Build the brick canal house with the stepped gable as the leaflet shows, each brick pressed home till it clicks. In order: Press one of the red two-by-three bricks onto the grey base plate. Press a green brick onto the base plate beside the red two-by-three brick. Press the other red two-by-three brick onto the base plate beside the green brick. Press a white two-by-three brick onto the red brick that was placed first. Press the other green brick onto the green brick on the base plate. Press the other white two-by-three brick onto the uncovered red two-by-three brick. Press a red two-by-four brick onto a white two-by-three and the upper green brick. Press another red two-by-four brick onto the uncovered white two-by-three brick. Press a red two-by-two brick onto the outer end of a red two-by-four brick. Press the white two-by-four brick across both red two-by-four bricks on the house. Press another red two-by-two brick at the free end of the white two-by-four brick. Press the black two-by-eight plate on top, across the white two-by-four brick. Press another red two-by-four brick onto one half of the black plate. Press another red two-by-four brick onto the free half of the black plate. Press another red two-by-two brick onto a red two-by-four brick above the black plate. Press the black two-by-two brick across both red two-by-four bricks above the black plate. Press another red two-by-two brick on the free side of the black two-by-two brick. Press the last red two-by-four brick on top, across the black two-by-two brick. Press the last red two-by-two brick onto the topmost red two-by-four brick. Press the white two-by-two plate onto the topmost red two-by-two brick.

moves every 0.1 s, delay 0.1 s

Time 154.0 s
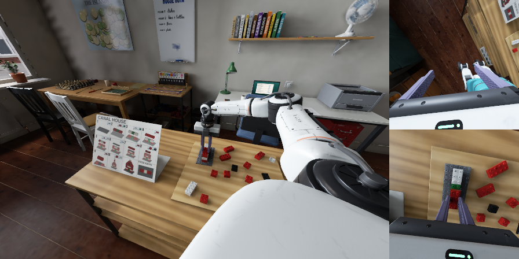C533 R516627393500600500597500476024e569539345 L403526227500600501565499576128e420479157 E451533

R500513500
R500516500
R500517500
R500513500
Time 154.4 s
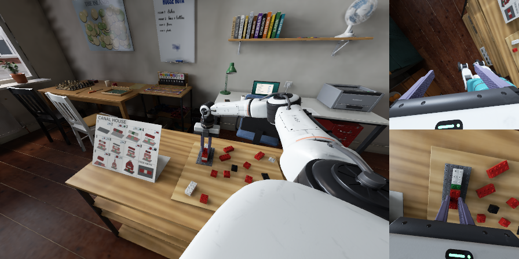C533 R515628394500600500597500476024e568539346 L403526227500600501565499576128e420479158 E451533

R500508500
R500503500
R500502500
R500502500500500500500
hold
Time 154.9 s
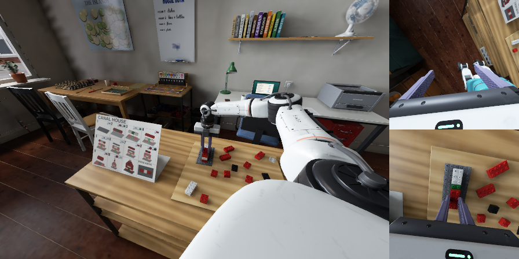C533 R516627393500600500597500476024e569539345 L403526227500600500565500576128e420479157 E451533

hold
R500500500
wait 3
R500500500500500500516
hold
hold
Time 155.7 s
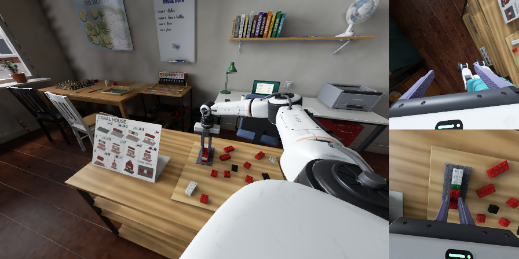C533 R516627393500600500597500476026e569539344 L403526227500600500565500576128e420478157 E451533

hold
R501496500500501500500
R503485500500503500500
R510476501500506500488
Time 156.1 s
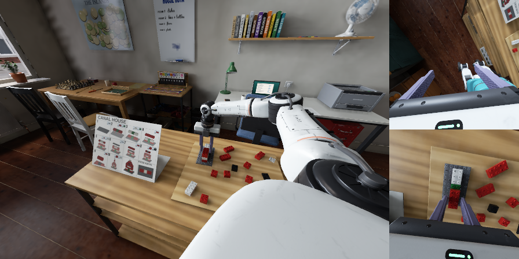C533 R516626393500600500597500475040e570539344 L403526227500600500565500576128e420478157 E451533

R526474502500508500500
R540479502500509500500
R547489502499509500500
R550498502499509500500
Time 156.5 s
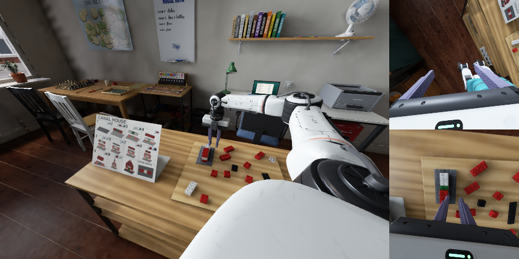C533 R529616394499600501593501463028e578537340 L403526227500600500565500576128e420479157 E451533

R551503503500509499500
R551506503500509499500
R550509503500509500500
R549511503500509500500
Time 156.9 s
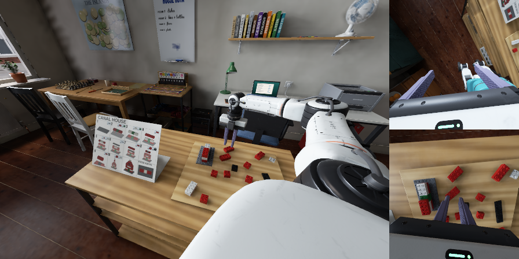C533 R554618395500600500586501449028e592539331 L403526227500600500565499576128e420479157 E451533

R549512503500509499500
R549513503500509499500
R549514503500509500500
R549515503500509500500e507504492
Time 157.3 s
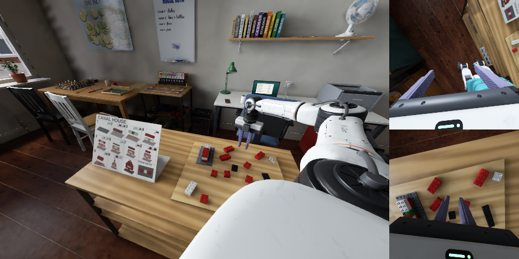C533 R575624397500600500578500438028e597540327 L403526227500600500565499576128e420479157 E451533

R548516503500509500500e504504495
R546516503501509500500e501504498
R540516502501509499500
R532514502500509499500
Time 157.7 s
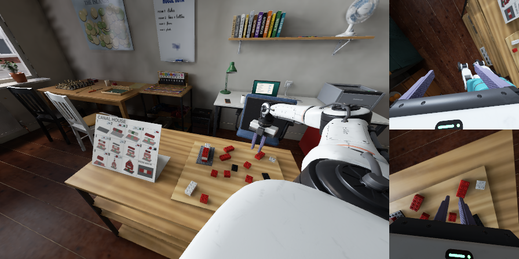C533 R593630397499600500570501429028e598541325 L403526227500600500565500576128e420479157 E451533

R522511502500509499500
R512508502500508500500
R505504500500504500500
hold
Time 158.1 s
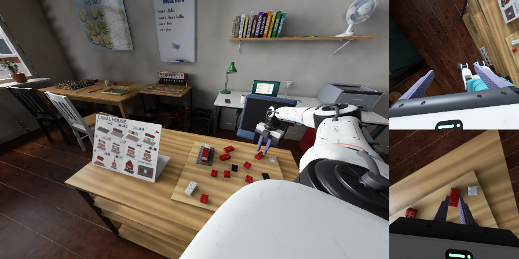C533 R601634398500600500561500421028e596541328 L403526227500600500565500576128e420478157 E451533

hold
hold
R499504500500501500500
R498509499
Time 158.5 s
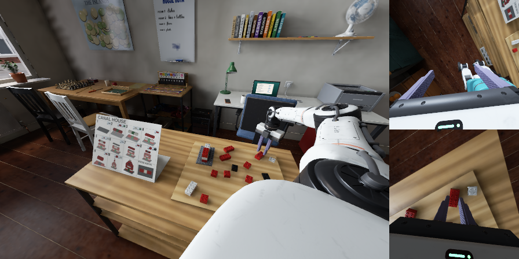C533 R601635398500600500561500420028e596541328 L403526227500600500565500576128e420478157 E451533

R498511499
R499510500
R500506500
hold
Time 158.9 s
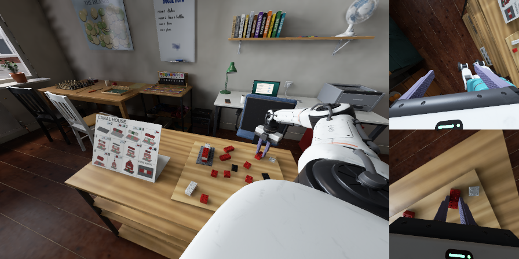C533 R601639398500600500560500420028e594541329 L403526227500600500565500576128e420478157 E451533

R500502500500500500471
hold
hold
hold
hold
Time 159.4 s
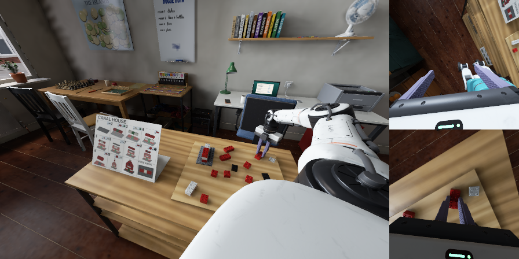C533 R601639398500600500560500420024e594541330 L403526227500600500565499576128e420479157 E451533

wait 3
R499489500
R495477501500498500500
R479474503500494500500
R462477505500491500500
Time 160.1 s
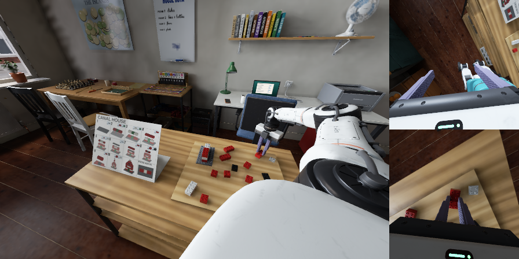C533 R600634398500600500561500421024e597541327 L403526227500600500565500576128e420478157 E451533

R453481507500489500500
R451484507500489500500
R451486507500489500500
R452486506499489500500
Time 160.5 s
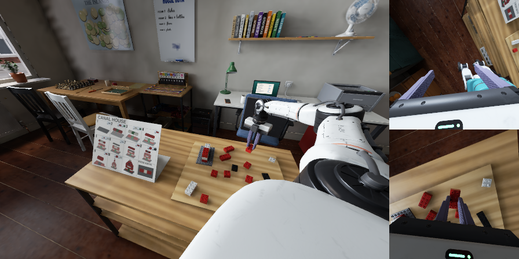C533 R579624401500600501574500433024e594540330 L403526227500600500565500576128e420478157 E451533

R452487506499489500500
R450488507500489501500
R450489507500489501500
R451490507500489500500
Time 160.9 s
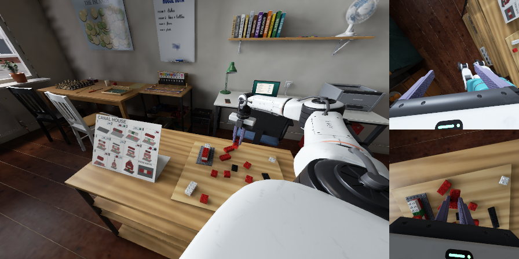C533 R560619403500600500583500444024e588539335 L403526227500600500565500576128e420478157 E451533

R451492507500489500500
R450493507500489500500
R450496507500489500500
R452500507501489500500e464496514 Le500500500
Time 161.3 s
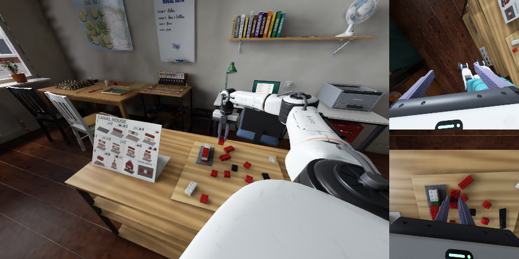C533 R538615406500600500591500459024e575538342 L403526227500600500565500576128e420478157 E451533

R460509506501489501500
R471516505501490501500
R486520502500494500500
R496519501
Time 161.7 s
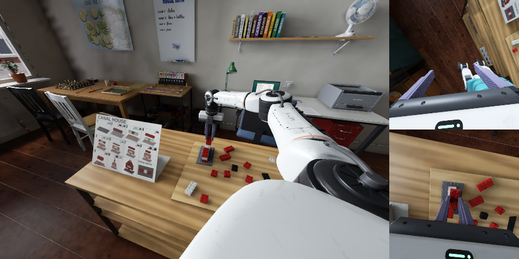C533 R521619409500600500597500475024e561538347 L403526227500600500565500576128e420478157 E451533

R500512500
hold
hold
hold
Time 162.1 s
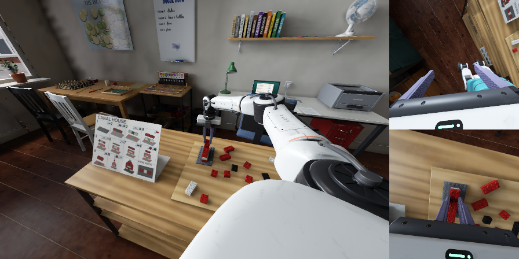C533 R520624409500600500597500476024e559540347 L403526227500600500565500576128e420478157 E451533

hold
R500501499
R500503498
R500504498
R500504499
R500503499
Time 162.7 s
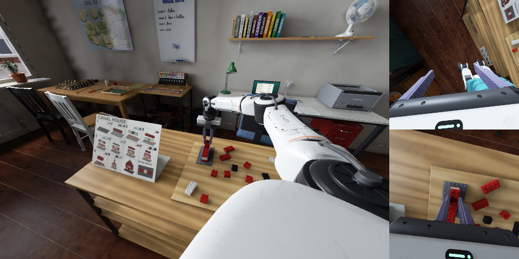C533 R520625408500600500597500476024e559540347 L403526227500600500565500576128e420478157 E451533

R500503500
R500503500
R499504500
R499507500
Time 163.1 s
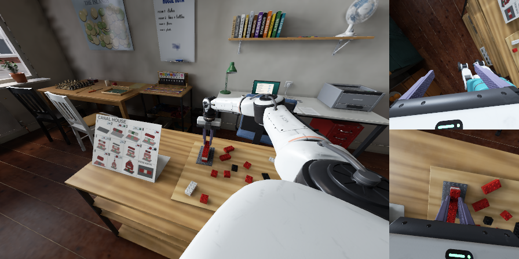C533 R520626408500600500597500476024e559541347 L403526227500600500565500576128e420478157 E451533

R500511500
R500514500
R500517500
R500518500
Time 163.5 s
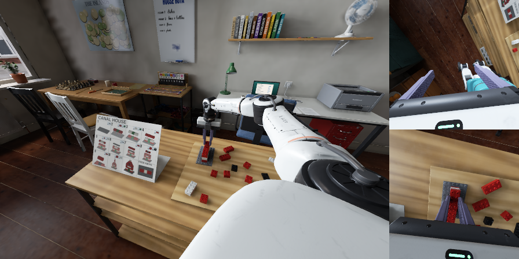C533 R519627409500600501597500476024e559541348 L403526227500600501565499576128e420479158 E451533

R500517500
R500512500
R500507500
R500506500
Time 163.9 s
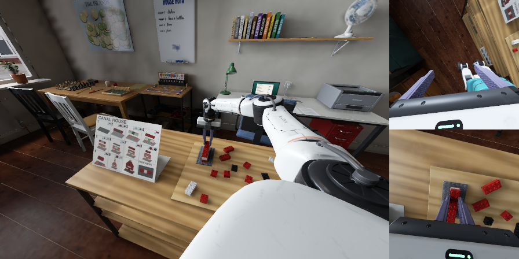C533 R520626409500600501597500476024e559541348 L403526227500600501565499576128e420479157 E451533

hold
hold
R499504500
R499502500
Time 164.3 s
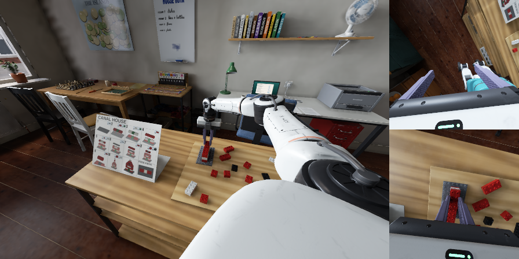C533 R520626409500600501597500476024e559541348 L403526227500600501565499576128e420479157 E451533

R499501500
hold
R499501500
hold
R499501500
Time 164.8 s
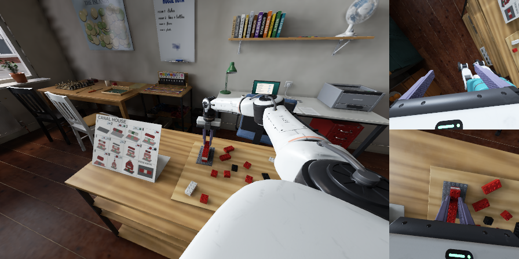C533 R519627408500600500597500476024e559541347 L403526227500600500565500576128e420478157 E451533

hold
R499501499
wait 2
R500502499
R500506500
R500510500
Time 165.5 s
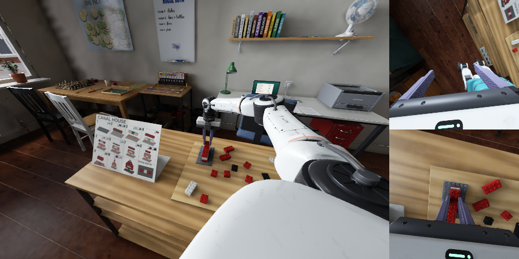C533 R519627408500600501597500476024e559541347 L403526227500600500565500576128e420478157 E451533

R500514500
R500518500
R500516500
R500515500
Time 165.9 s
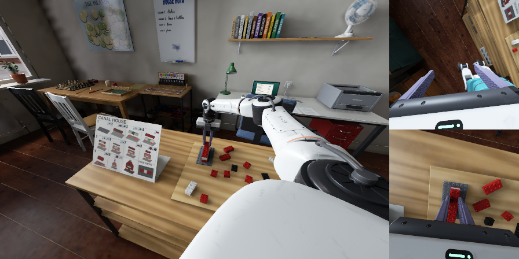C533 R519628409500600501597500476024e558542348 L403526227500600501565499576128e420479158 E451533

R500509500
R500503500
R500502500
hold
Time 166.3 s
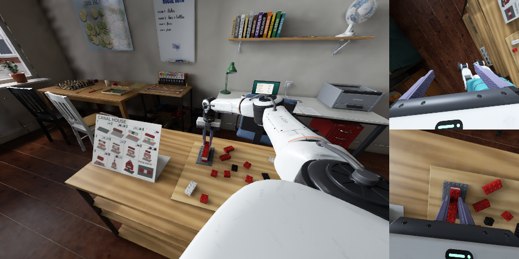C533 R519627408500600500597500476024e559541347 L403526227500600500565500576128e420478157 E451533

hold
hold
R500500500
hold
hold
hold
R500501500500500500516
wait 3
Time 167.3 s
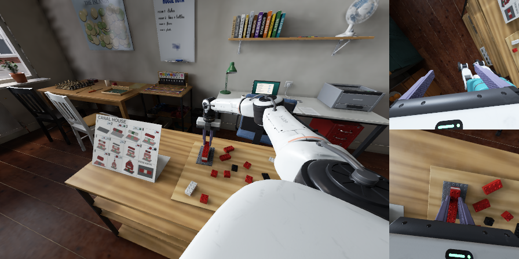C533 R519627408500600500597500476024e559541347 L403526227500600500565500576128e420478157 E451533

hold
hold
R500499500
R500491498500501500500
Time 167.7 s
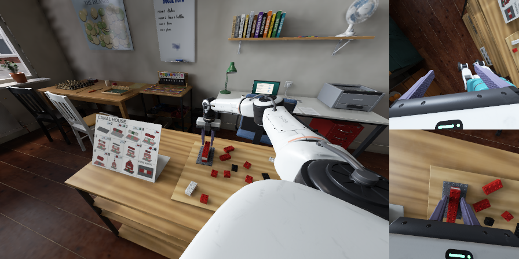C533 R519628408500600500597500476040e559541347 L403526227500600500565500576128e420478157 E451533

R501480495500502500488
R503477483500503500500
R505480468500503500500
R506489458500503500500
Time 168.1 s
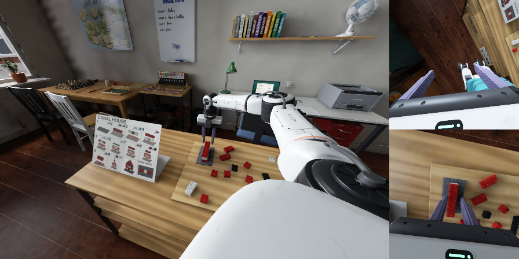C533 R520619401500600501596500473028e569538344 L403526227500600500565500576128e420478157 E451533

R507498455499503500500
R507506454498503500500
R507511455499503500500
R507516456499503500500
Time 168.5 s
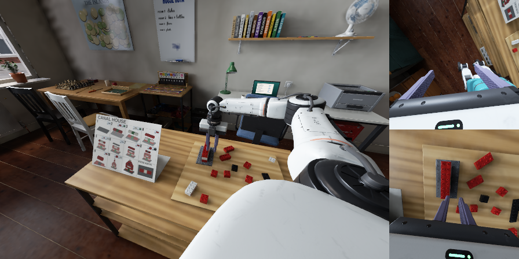C533 R523619384500600501595500469028e580538339 L403526227500600500565500576128e420478157 E451533

R507520458
R505524466499502500500
R504525474499503500500
R503522485499503500500
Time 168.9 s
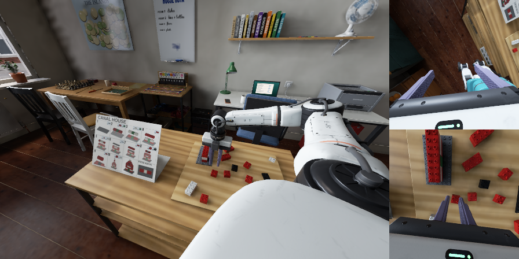C533 R526630366500600501594500465028e589540333 L403526227500600500565500576128e420478157 E451533

R502516493499503500500
R500509498
hold
hold
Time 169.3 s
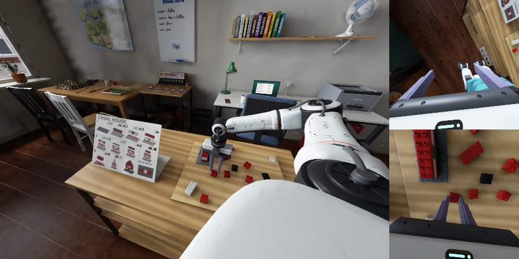C533 R526635364500600500593500462028e589540334 L403526227500600500565500576128e420478157 E451533

hold
R500504500500501500500
R499508500
R499511500
R500510500
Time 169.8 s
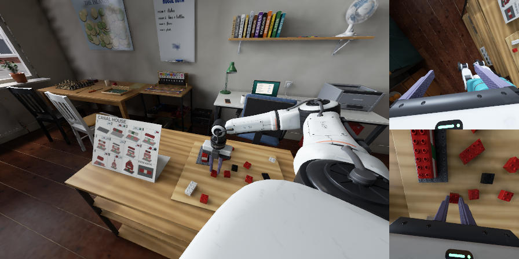C533 R526637364500600500592500461028e588540334 L403526227500600500565500576128e420478157 E451533

R500506499
hold
R500502500500500500471
hold
hold
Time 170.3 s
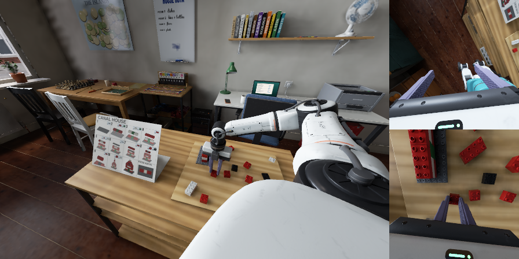C533 R526639364500600500592500461028e588540335 L403526227500600500565500576128e420478157 E451533

hold
hold
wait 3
R500490499
R500478500500500500500
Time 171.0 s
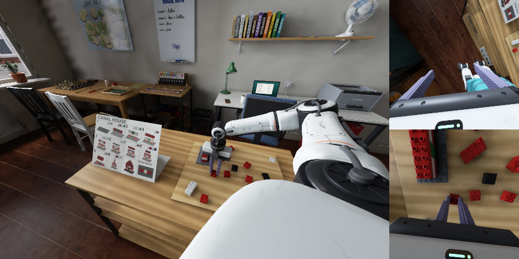C533 R526638364500600500592500461024e588540334 L403526227500600500565500576128e420478157 E451533

R497466507500498500500
R494462514500496500500
R490465523500495500500
R486471530500494500500
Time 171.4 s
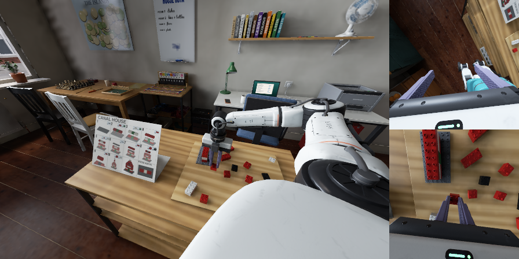C533 R524624368500600501594500465024e588539334 L403526227500600500565500576128e420478157 E451533

R484477535500494500500
R483483537500495500500e472494517 Le500500501
R485492534500495500500
R488499528501495500500
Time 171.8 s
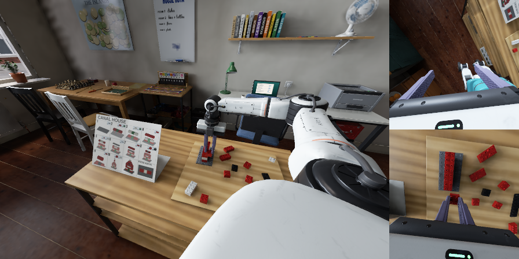C533 R518615381500600499596500472024e580538340 L403526227500600500565500576128e420478157 E451533

R494510515501497500500
R498516505
R500512501
hold
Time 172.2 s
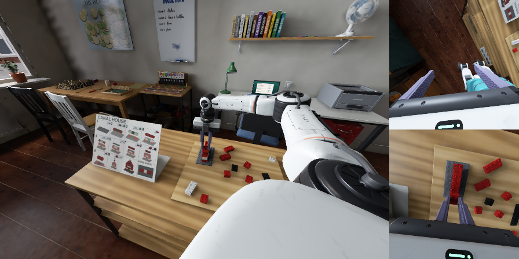C533 R515619389500600500597500477024e573538343 L403526227500600500565500576128e420478157 E451533

hold
hold
R500502500
R500503499
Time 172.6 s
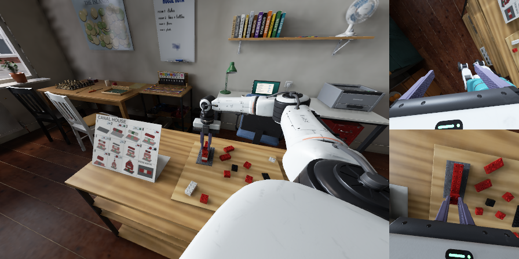C533 R515619389500600500597500477024e573538343 L403526227500600500565500576128e420478157 E451533

R500504499
R500504500
R500503500
R500502500
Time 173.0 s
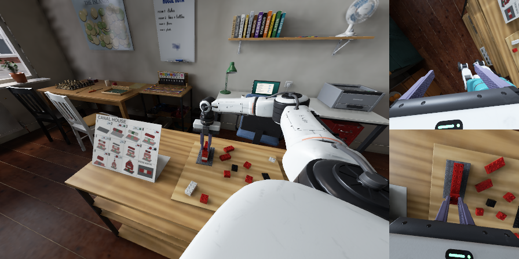C533 R515621389500600500597500476024e572538343 L403526227500600500565500576128e420478157 E451533

R500503500
R500505500
R500508500
R500511500
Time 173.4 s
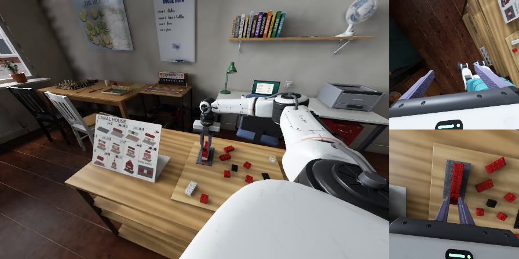C533 R515622389500600500597500476024e572539344 L403526227500600501565499576128e420478157 E451533

R500511500
hold
R500506500
R500503500
hold
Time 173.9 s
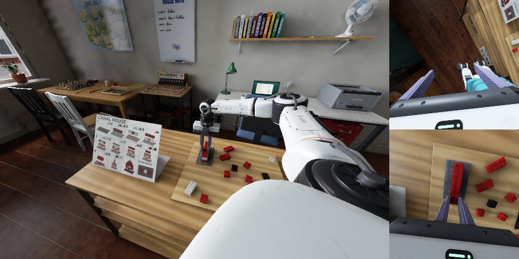C533 R515623389500600500597500476024e572539344 L403526227500600501565499576128e420479157 E451533

R500502500
hold
hold
R500501500
hold
hold
hold
R500500500
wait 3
R500500500500500500516
hold
hold
